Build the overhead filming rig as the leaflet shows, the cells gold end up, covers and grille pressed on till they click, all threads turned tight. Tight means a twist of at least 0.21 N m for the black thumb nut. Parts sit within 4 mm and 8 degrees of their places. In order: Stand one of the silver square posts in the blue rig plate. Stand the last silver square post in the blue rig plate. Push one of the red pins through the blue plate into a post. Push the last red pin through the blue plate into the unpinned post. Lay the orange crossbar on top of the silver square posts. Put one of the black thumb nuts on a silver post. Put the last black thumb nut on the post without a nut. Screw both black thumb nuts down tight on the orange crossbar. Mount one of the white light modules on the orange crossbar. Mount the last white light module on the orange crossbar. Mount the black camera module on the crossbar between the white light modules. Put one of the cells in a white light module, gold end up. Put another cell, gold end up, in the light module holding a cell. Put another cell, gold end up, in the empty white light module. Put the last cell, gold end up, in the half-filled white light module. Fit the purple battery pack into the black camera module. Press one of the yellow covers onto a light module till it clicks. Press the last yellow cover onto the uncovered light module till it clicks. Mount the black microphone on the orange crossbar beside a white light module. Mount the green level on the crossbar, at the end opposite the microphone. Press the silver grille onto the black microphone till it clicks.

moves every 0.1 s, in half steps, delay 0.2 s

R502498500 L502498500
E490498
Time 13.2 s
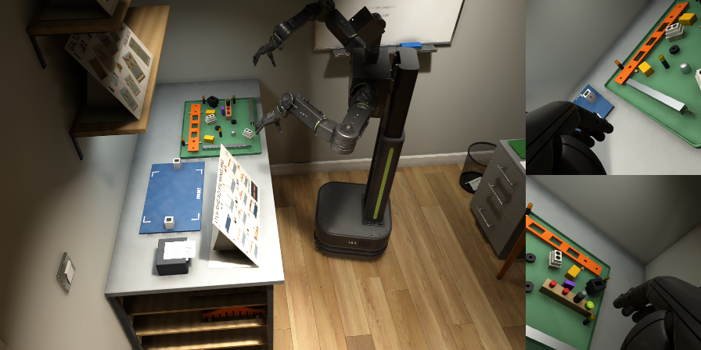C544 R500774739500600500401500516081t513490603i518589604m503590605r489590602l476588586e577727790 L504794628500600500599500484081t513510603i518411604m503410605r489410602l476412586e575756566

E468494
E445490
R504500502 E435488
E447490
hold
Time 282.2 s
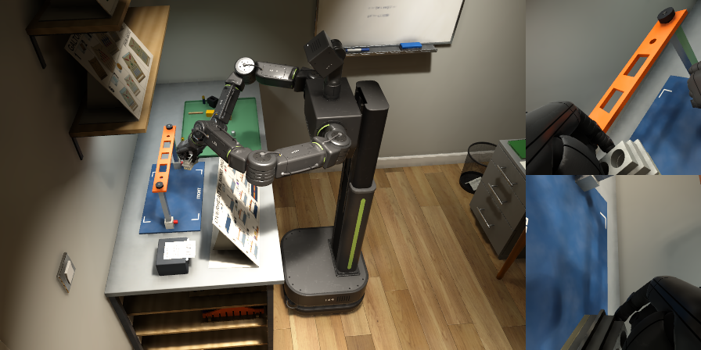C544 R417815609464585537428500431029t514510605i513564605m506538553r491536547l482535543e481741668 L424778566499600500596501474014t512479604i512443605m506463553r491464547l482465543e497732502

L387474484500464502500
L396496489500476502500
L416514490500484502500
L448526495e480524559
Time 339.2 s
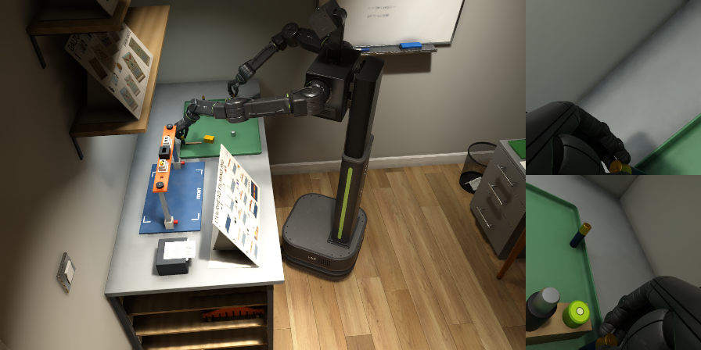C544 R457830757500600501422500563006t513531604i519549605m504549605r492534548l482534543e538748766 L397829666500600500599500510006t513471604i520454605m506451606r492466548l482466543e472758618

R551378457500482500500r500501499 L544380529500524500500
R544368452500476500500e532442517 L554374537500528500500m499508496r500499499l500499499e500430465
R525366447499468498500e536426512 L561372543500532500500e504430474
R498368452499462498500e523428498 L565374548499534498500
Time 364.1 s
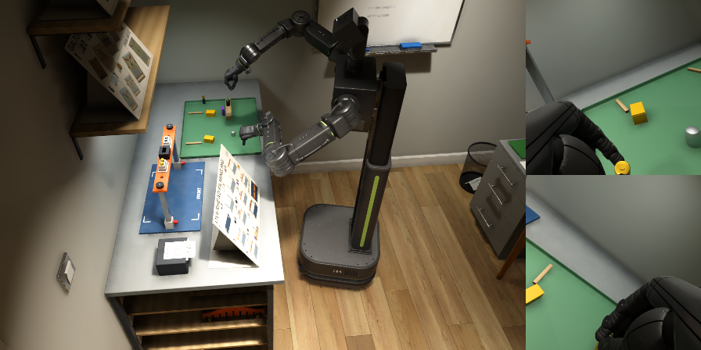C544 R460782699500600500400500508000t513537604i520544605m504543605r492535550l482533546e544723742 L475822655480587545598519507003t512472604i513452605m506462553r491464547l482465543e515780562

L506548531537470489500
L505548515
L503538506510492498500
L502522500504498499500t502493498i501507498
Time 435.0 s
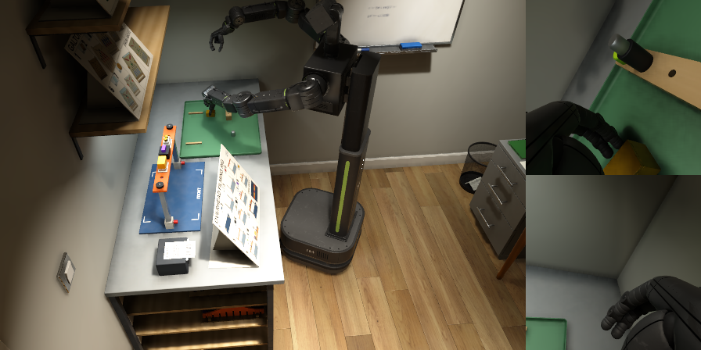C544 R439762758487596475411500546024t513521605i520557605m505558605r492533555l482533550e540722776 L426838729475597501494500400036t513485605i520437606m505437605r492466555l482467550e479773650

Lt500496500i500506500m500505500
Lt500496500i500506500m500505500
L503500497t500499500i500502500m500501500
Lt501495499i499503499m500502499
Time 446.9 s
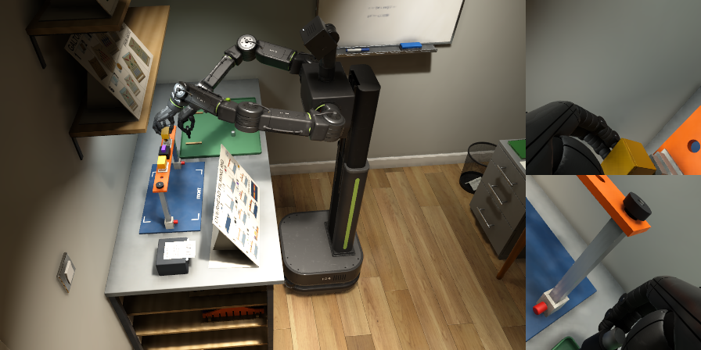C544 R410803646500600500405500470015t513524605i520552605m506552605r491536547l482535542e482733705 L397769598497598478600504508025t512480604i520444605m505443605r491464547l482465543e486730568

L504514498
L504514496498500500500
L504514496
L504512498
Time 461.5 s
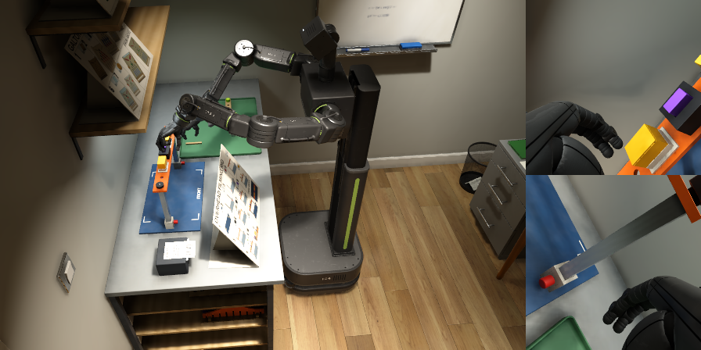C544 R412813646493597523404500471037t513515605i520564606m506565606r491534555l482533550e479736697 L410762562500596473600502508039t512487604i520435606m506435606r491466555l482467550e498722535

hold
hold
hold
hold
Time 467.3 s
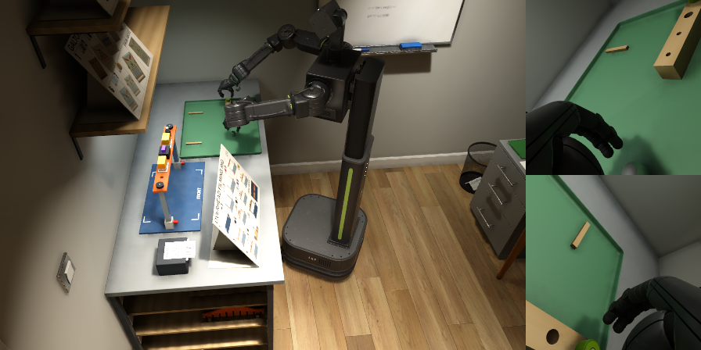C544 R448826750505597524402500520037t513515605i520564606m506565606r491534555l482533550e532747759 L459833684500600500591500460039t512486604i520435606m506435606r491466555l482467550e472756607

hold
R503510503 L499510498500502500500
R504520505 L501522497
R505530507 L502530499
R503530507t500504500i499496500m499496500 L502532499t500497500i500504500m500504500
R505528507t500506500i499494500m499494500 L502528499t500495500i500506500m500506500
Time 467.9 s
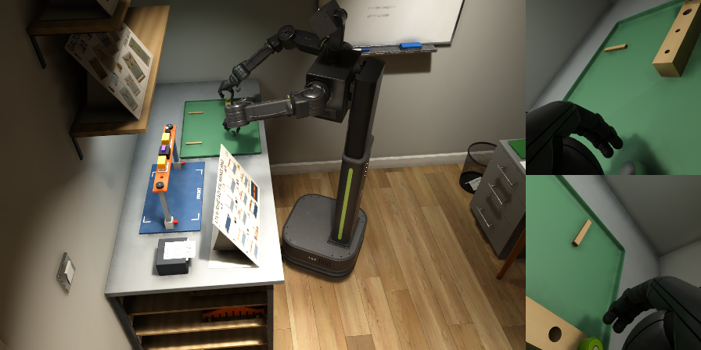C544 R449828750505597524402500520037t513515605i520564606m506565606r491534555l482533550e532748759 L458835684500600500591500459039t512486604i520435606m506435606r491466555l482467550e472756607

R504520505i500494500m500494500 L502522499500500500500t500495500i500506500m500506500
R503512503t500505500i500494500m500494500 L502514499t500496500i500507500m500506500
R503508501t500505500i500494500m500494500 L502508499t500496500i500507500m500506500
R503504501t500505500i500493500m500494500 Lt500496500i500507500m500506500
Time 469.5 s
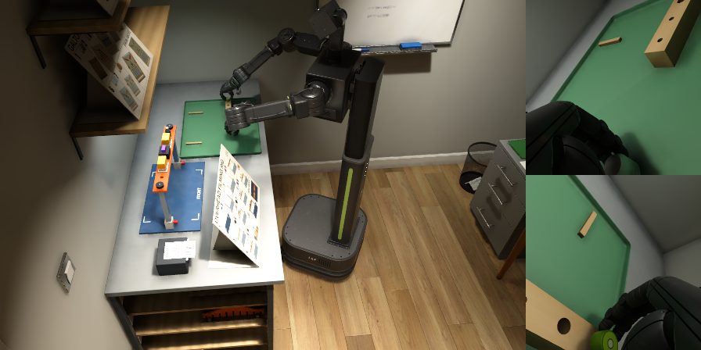C544 R449832751505597524402500520017t513524605i521553606m506554605r492534551l482533546e532752759 L458839684500600500591500459016t512478605i520449606m505450605r492466551l483467546e473760607

R506432504r500501498l500501499 L498398505500514500500e496432480
R511416510500502500500 L497380508500520500500
R519398518500504500500e523440523 L496368511500524500500r500499498l500499499
R525384526500508500500e534432527 L494362511500524500500
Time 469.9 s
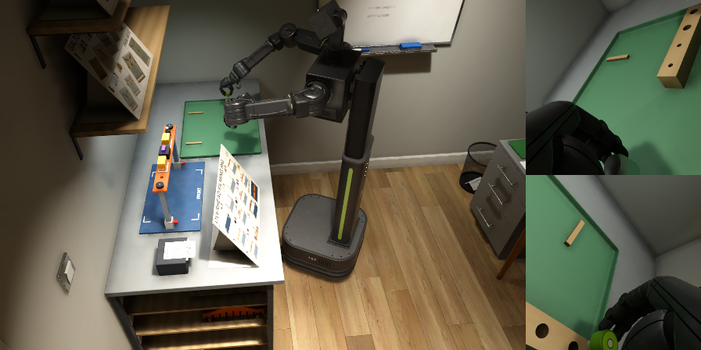C544 R449823752505597524402500520017t513524605i521553606m506554605r492534549l482533544e533747761 L458826685500600500589500454016t512478605i520449606m505450605r492466549l482467544e472752605

R532376534499508498500e541428528 L495360513500526500500
R537374540499510498500r500501499l500501499e548432529 L494360516500528500500
R542372545499510498500e551434528 L494360516500528500500
R542376545500510500500 L492360517500528500500
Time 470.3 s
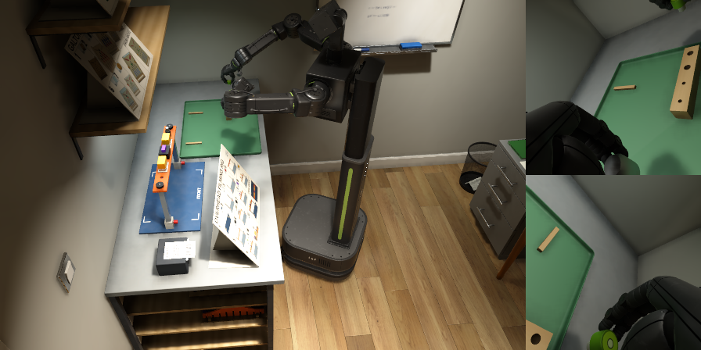C544 R453805756505597524403499523017t513524605i521553606m506554605r492535548l482534544e539736765 L457804687500600500582500443016t512478605i520449606m505450605r492466548l482466544e472739601

R541382543502510499500 L493360514500528500500
R537394539502508499500 L493364514500528500500
R530408533501508497500 L493370514500526500500e514450498
R524426524499506498500 L494382511500524500500e512456503
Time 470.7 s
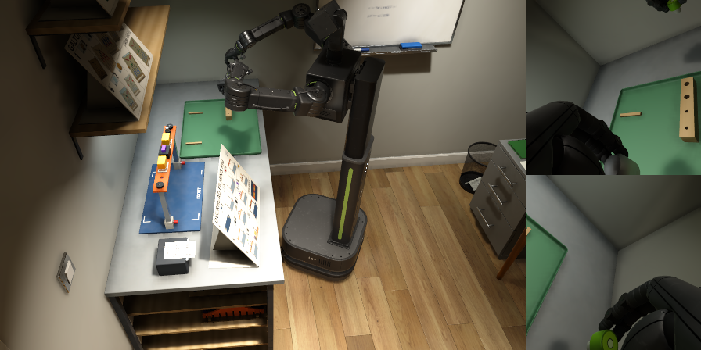C544 R459786763506597524404499528017t513524605i521553606m506554605r492535547l482535543e548726770 L455782689500600500572500431016t512478605i520449606m505450605r492466548l482466544e475728598

R518440521 L496398511500520500500e511464504
R515458513500504500500 L497416508500516500500e508474508
R510476507 L498434505500512500500e506482508
R505488502 L499452503500510500500e503488507
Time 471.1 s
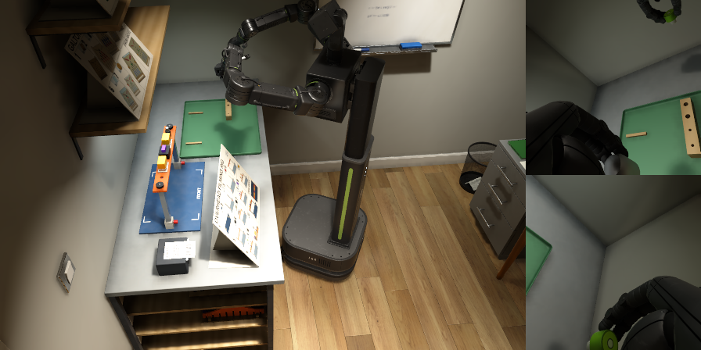C544 R462774767507597524405500531017t513524605i521553606m506554605r492535547l482535543e553721772 L454764691500600500563500422016t512478605i520449606m505450605r492466548l482466544e477721597

L501472502
hold
hold
hold
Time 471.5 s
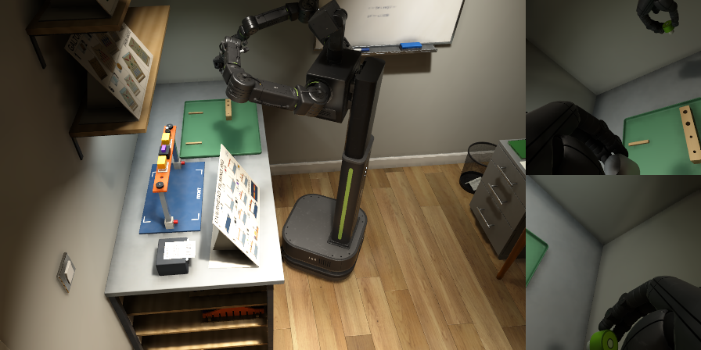C544 R463772768508597524405500532017t513524605i521553606m506554605r492535547l482535543e554720772 L454757692500600500558500419016t512478605i520449606m505450605r492466548l482466544e478718598

Rt502514496i498492498r500501500
hold
hold
hold
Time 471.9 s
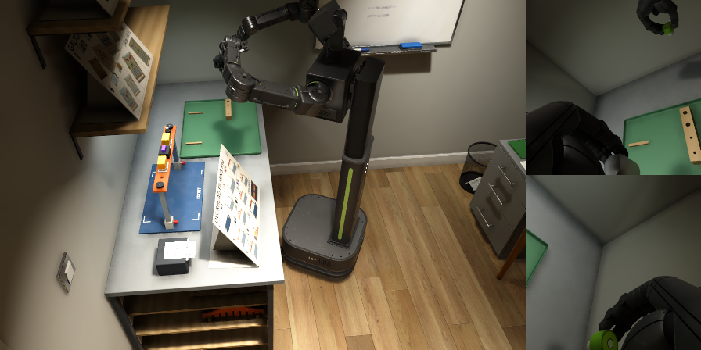C544 R463772768508597524405500532017t513524605i520553606m506554605r492536547l482535543e554720772 L454757692500600500558500419016t512478605i520449606m505450605r492466548l482466544e478718598

L503500497
hold
hold
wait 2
B500503505
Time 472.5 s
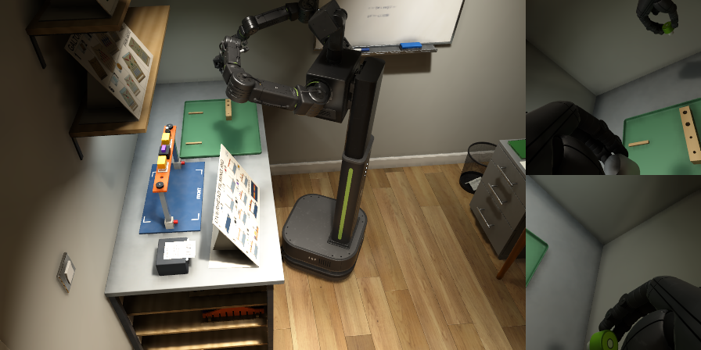C544 R463772768508597524405500532017t513524605i520553606m506554605r492536547l482535543e554720772 L454757692500600500558500419016t512478605i520449606m505450605r492466548l482466544e478718598

B500507514
B500512524
B500518534
B500523544
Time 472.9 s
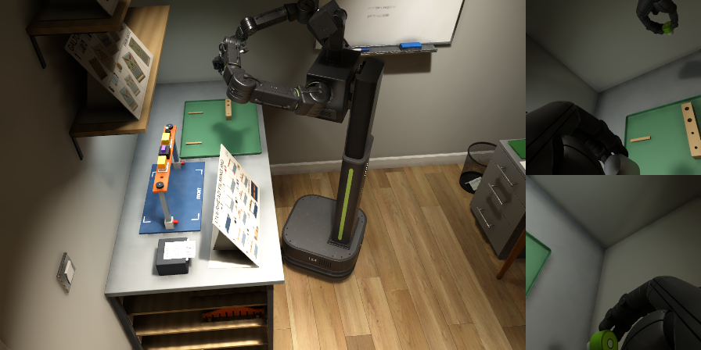C544 R460773764507597523405500530017t513524605i520553606m506554605r492536547l482535543e552720770 L453757688500600500560500420016t512478605i520449606m505450605r492466548l482466544e478718595

L499500492502500499500 B499527553
B499531561
B498535568
B498538573
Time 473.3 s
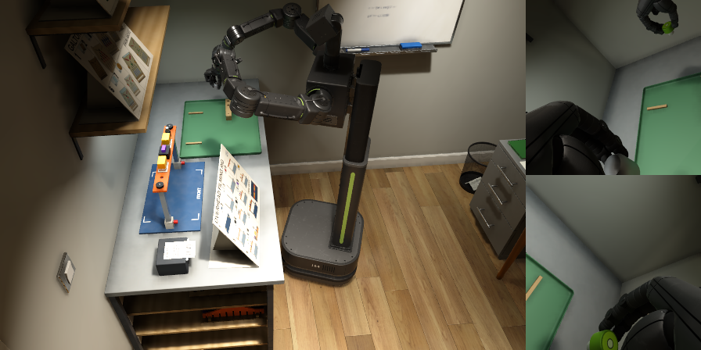C544 R442773736504597524401500517017t513524605i520553606m506554605r492536547l482535543e535720757 L445757660500600500571500429016t512478605i520449606m505450605r492466548l482466544e483718574

B498540578
B498541581
L504498498 B498542583
B497543584
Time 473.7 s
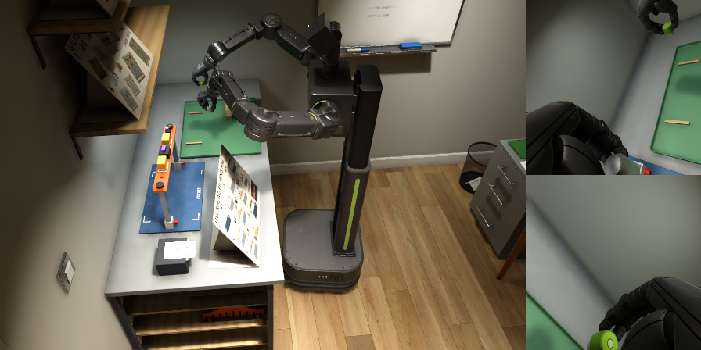C544 R423773688499597525400500495017t513524605i520553606m506554605r492536547l482535543e509720730 L442757614500600500584500446016t512478605i520449606m505450605r492466548l482466544e497718540

B497543583
B498542581
B498540578
B498537574
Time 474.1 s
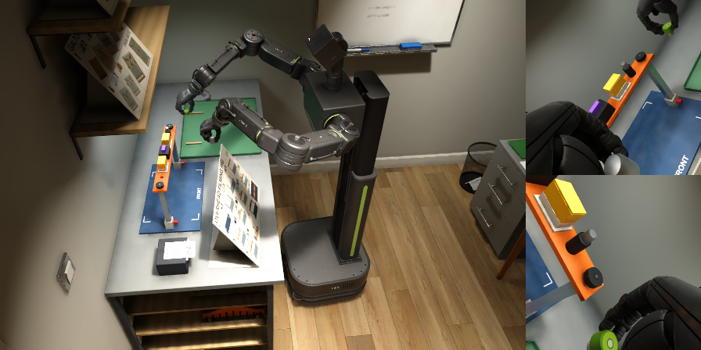C544 R414773631493597524404500471017t513524605i520553606m506554605r492536547l482535543e488720692 L451757564500600500595500468016t512478605i520449606m505450605r492466548l482466544e522718505

Lt501486496m501504498r500499499l500499499 B498534568
B499531561
B499527553
B500523544
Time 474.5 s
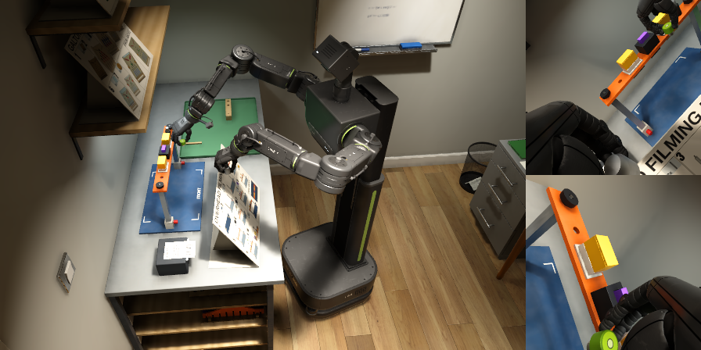C544 R417772581488597522412500452017t513524605i520553606m506554605r492536547l482535543e477720656 L467757523500600501599500488016t512477604i520449606m505449605r492465547l482465543e550718480

B500518534
B500513525
B500507515
hold
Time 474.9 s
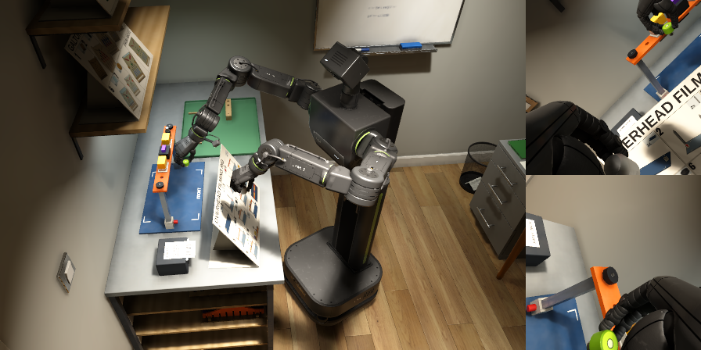C544 R424772553485597520419500442017t513524605i520553606m506554605r492536547l482535543e474720632 L481757501500600501600500500016t511477604i520449606m506449605r492465547l482465543e570718467

hold
hold
hold
Lt503486496r499499500
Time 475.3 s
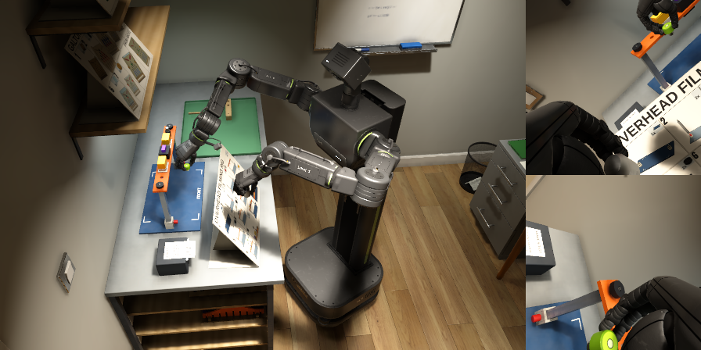C544 R425772550485597520420500440017t513524605i520553606m506554605r492536547l482535543e474720627 L483757499500600500600500502016t511477604i520449606m506449605r492465547l482465543e574718465

hold
hold
hold
R476492501498502499500
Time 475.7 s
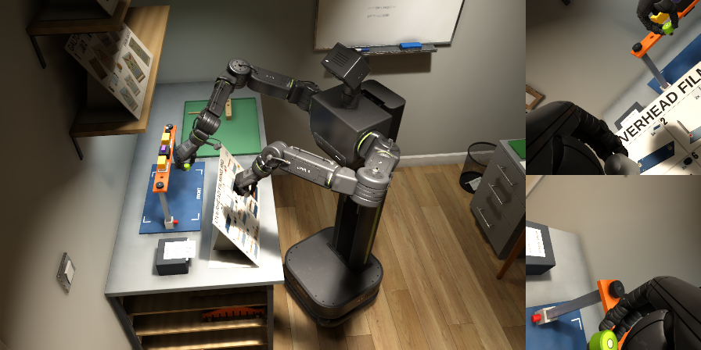C544 R425772549485597520420500440017t513524605i520553606m506554605r492536547l482535543e474720627 L483757499500600500600500502016t512477604i520449606m506449605r491464547l482465543e574718465

R447482498497504498500
R416466495497506498500
R395458494494508499500
R391476494494508499500
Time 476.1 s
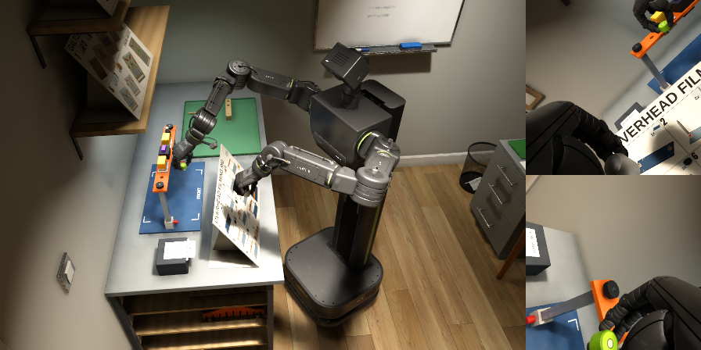C544 R420771549486597519419500441017t513524605i520553606m506554605r492536547l482535543e473721626 L483757499500600500600500502016t512477604i520449606m506449605r491464547l482465543e574718465

R400500495493508500500
R428534498496506500500
R458554500e494536464
R481558500499502502500
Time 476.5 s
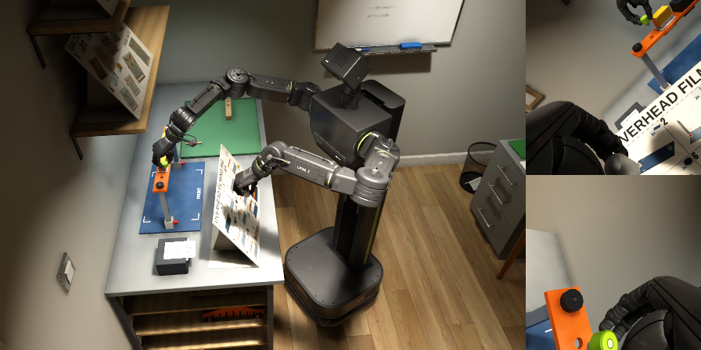C544 R404768548489598517417500445017t513524605i520553606m506554605r492536547l482535543e472724617 L483757499500600500600500502016t512477604i520449606m506449605r491464547l482465543e574718465

R494548501
R501530503
hold
hold
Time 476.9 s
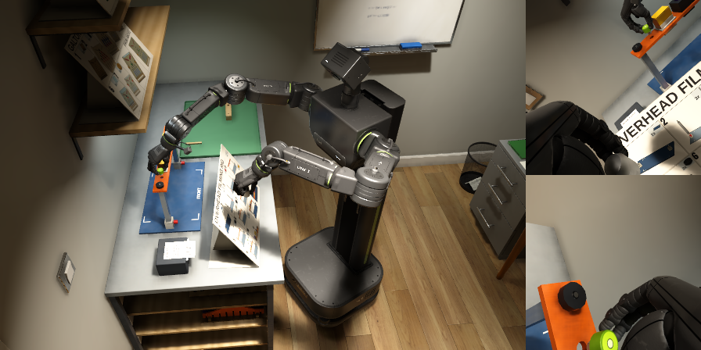C544 R400777548489598516416500446017t513524605i520553606m506554605r492536547l482535543e471729613 L483757499500600500600500502016t512477604i520449606m506449605r491464547l482465543e574718465

Ri499491497m499495498
hold
hold
R503500499t501510497i498494498m500497499
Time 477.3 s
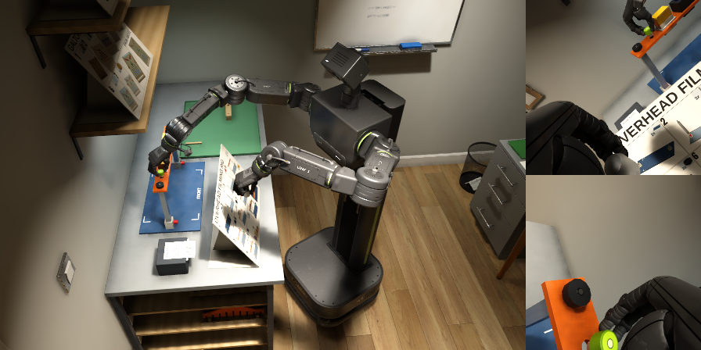C544 R400778548489598516416499446017t513524605i520553606m505554605r492536547l482535543e471730613 L483757499500600500600500502016t512477604i520449606m506449605r491464547l482465543e574718465

hold
R503502499
R503502499
R503504499
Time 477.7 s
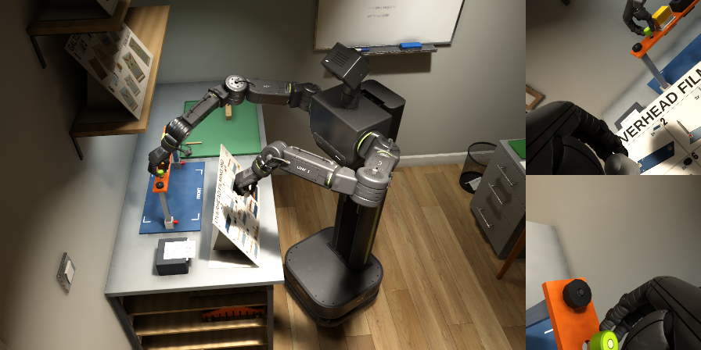C544 R400778548489598516416499446018t513523605i520553606m505554605r492536547l482535543e471730613 L483757499500600500600500502016t512477604i520449606m506449605r491464547l482465543e574718465

hold
R503504502
R503506502
R503506502
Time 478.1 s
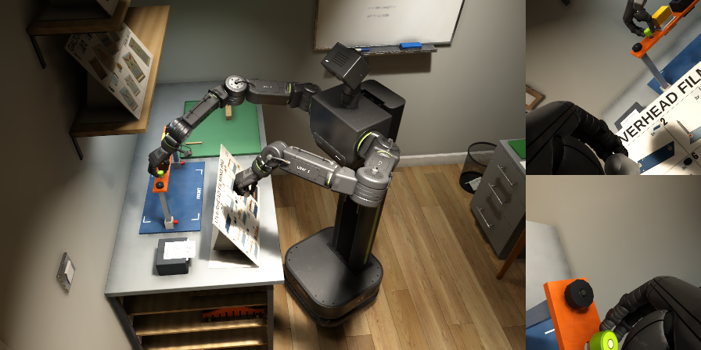C544 R400779547489598516416499446018t513523604i520553606m505554605r492536547l482535543e471730613 L483757499500600500600500502016t512477604i520449606m506449605r491464547l482465543e574718465

R503506502
R503504502
hold
hold
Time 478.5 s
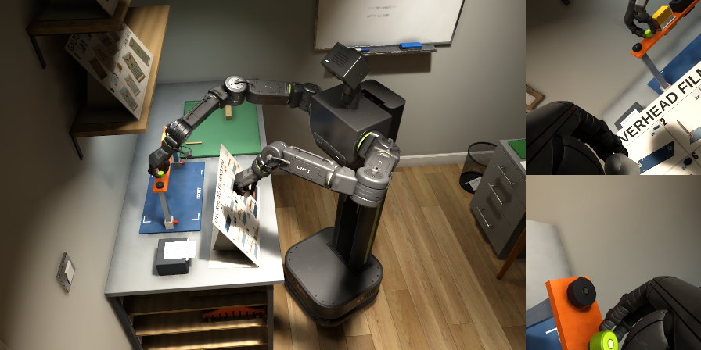C544 R400780547489598516416499446018t513523604i520553606m505554605r492536547l482535543e471731613 L483757499500600500600500502016t512477604i520449606m506449605r491464547l482465543e574718465

Lt503486496i498510497
hold
hold
R502504501
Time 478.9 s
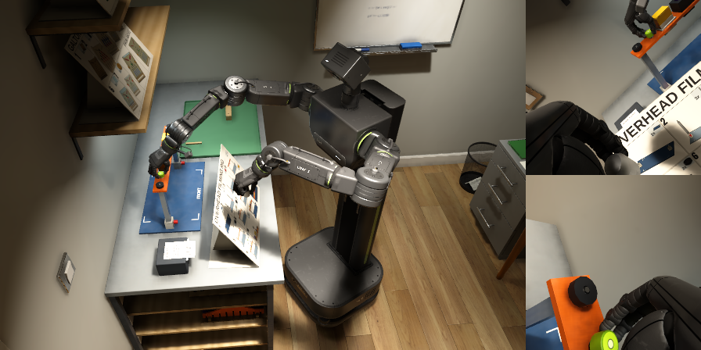C544 R400780548489598516416499446018t513523604i520553606m505554605r492536547l482535543e471731613 L483757499500600500600500502016t513477604i520448606m506449605r491464547l482465543e574718465

R503510499499500497500t500510498
hold
hold
R503500502
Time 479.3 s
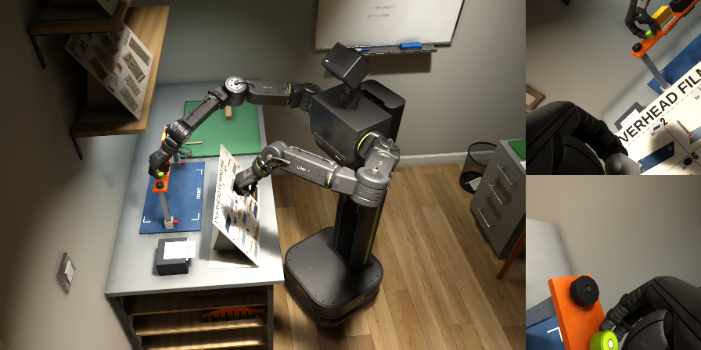C544 R400782547489598516416500446018t513523605i520553606m505554605r492536547l482535543e471731613 L483757499500600500600500502016t513477604i519448606m506449605r491464547l482465543e574718465

hold
hold
hold
R502498501500502500500t501505499i500497499m500498500
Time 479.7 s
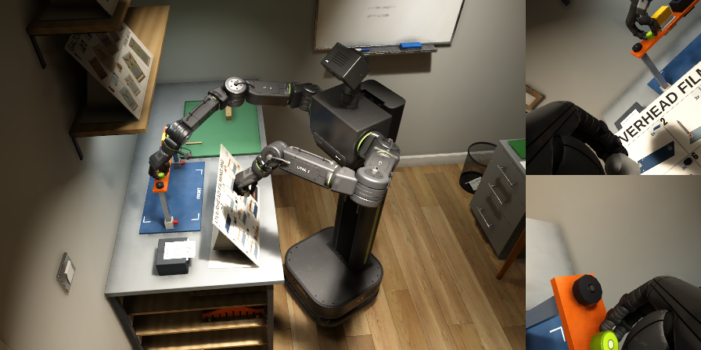C544 R400782547490598516416500446018t512523605i520553606m505554605r492536547l482535543e471732612 L483757499500600500600500502016t513477604i519448606m506449605r491464547l482465543e574718465

Rt501500500i500499500m500499500
Rt500499500i500501500m500501500
Rt500499500i500502500m500502500
Rt500498500i500503500m500503500
R504494500t500497500i500503500m500503500
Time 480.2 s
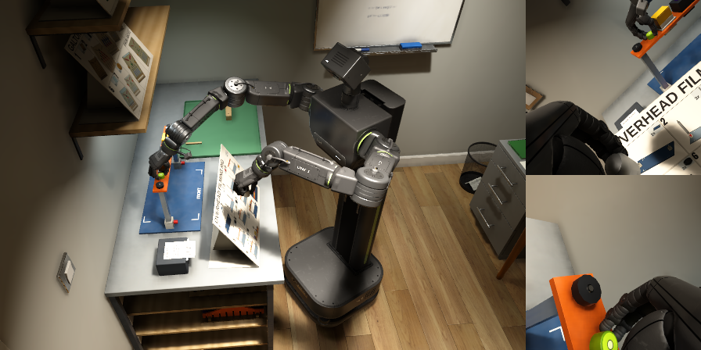C544 R400782547490598516416500446020t513522605i520554606m505554606r492536547l482535543e471732612 L483757499500600500600500502016t513477604i519448606m506449605r491464547l482465543e574718465

R506482499t500494500i500507500m500506500r500498502l500500502
R507468497t500496500r500499503l500499503 Lt501486496i499510496m499504499
R509456496r500499506l501498505
R515450498r500499505
